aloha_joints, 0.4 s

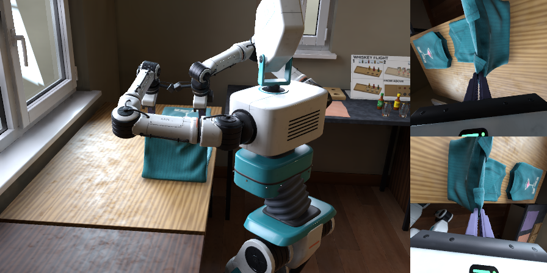R joints 124 -9 -99 90 -72 99 -130, 387 34 1031, 30 -34 -89, 60 -66 45, 6. L joints 96 49 -76 102 89 -82 -82, 540 173 1029, 36 -26 -90, -61 66 -44, 5. Torso joints 321. Base. Camera -799 1111 1651, 68 -62 -39, -67 -74 2
[1.667, 0.857, -1.326, 1.785, 1.557, -1.430, -1.433, 0.04, 2.166, -0.149, -1.725, 1.564, -1.259, 1.726, -2.271, 0.05, 0.321, 0.000, 0.000, 0.000]

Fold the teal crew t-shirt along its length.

[1.665, 0.884, -1.321, 1.825, 1.550, -1.430, -1.412, 0.00, 2.169, -0.159, -1.716, 1.566, -1.255, 1.727, -2.264, 0.05, 0.321, 0.003, 0.000, 0.000]
